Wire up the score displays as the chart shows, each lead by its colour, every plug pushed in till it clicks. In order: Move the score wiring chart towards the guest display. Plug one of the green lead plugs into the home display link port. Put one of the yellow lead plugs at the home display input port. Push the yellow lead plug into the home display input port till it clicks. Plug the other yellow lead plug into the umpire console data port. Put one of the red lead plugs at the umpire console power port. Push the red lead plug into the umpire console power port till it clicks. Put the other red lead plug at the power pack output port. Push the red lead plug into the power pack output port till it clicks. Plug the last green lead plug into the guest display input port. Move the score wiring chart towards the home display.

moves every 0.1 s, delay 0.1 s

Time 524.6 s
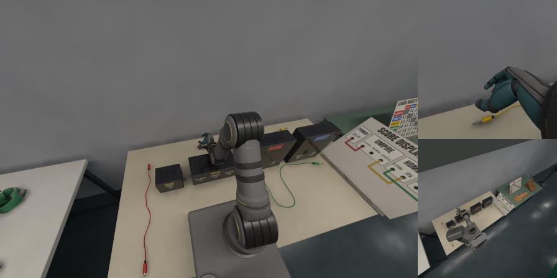C549 R486659389433560543536476590017t513518604i513560606m505536562e521568317 E486549

R515511516496480490500
R513512515496480489500
R512513513494481488500
R510514512493482487500
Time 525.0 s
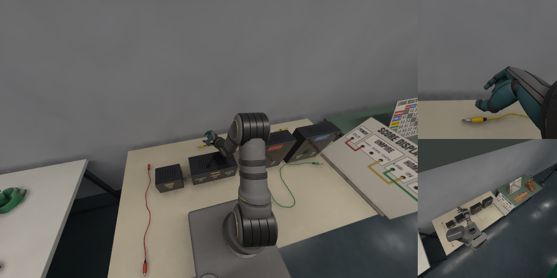C549 R491663394432569525512477597017t513518604i513560606m505536562e527571320 E486549

R507515511492483487500
R506515510492484487500
R504516509491485487500
R503516508491487487500
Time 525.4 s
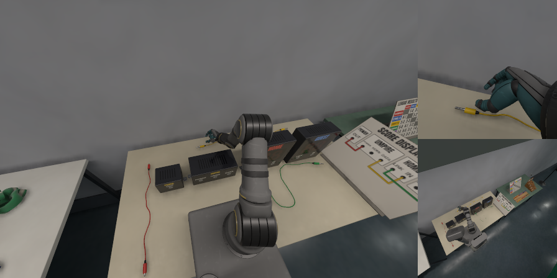C549 R493669397440580506490485598017t513518604i513560606m505536562e529574323 E486549

R502515506492489488500
R501513505493491490500
R501510504494493492500
R501507503
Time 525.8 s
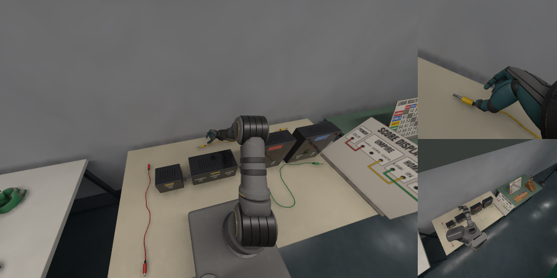C549 R494674398451587492477496597017t513518604i513560606m505536562e527578325 E486549

R501504502498498497500
hold
R500500500
hold
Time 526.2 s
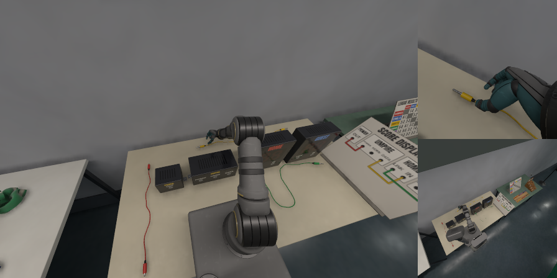C549 R495675399454588488474500597017t513518604i513560606m505536562e526579326 E486549

hold
hold
R495506500
R490513500
R485520499500499500500
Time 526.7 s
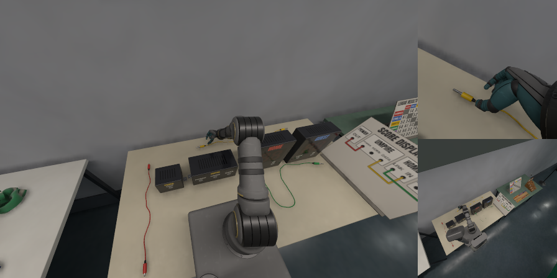C549 R493677399454588488474500597017t513518604i513560606m505536562e526580326 E486549

R484522499
R486521499
R489518499500500500500
R493515498
